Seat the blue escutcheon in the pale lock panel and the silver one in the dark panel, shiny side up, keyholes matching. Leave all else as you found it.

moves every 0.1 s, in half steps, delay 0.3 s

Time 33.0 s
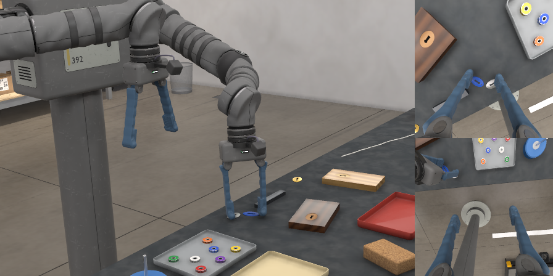C517 R466601582500600500441500419124e386542559 L517649585503599486401500483056e516582677

L500498500
L500492500
L502488500500496500460
L504484502500484502460
L504484504502468504460
L507486507505448507500
L509490509507432509469
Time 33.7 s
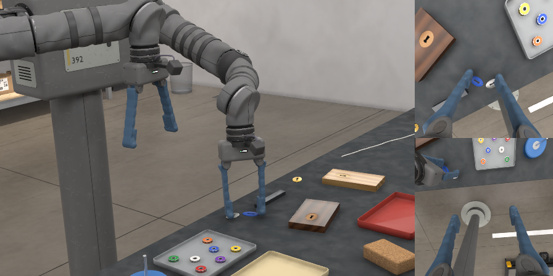C517 R466601582500600500441500419124e386542559 L516649585503599487402500482056e516581677

L511494511509422511500
L512498513509416509500
L512502513509414509500e499482488
L512506513509416507500
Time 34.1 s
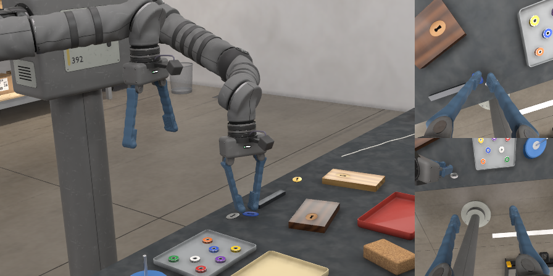C517 R466601582500600500441500419124e386542559 L517646586502599489409498460014e517580676

L512508513509420505500
L509508511508428503500
L507508507508442503500
L505508505506456501500
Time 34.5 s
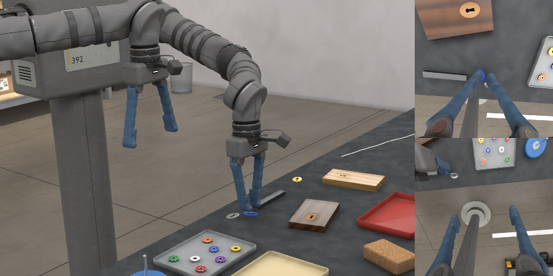C517 R466601582500600500441500419124e386542559 L519647588501600495437497422014e516577674

hold
L500504502502486500500
hold
hold
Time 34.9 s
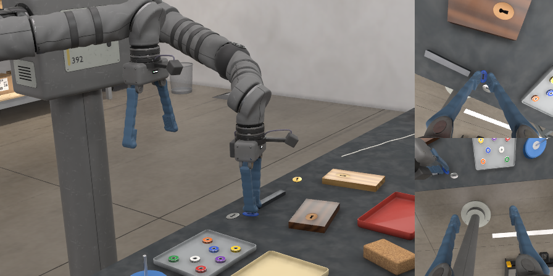C517 R466601582500600500441500419124e386542559 L521648589500600500468500405014e515576672

hold
hold
L500508500500502500500
L500514500
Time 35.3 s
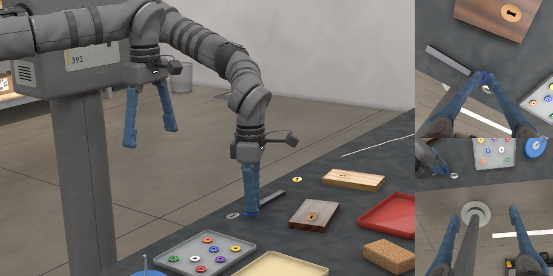C517 R466601582500600500441500419124e386542559 L521648589500600500474500403014e515576672

L500518500
L500514500500502500500
L500508504498508500500
L499506506498516500500
L495504513500528500500
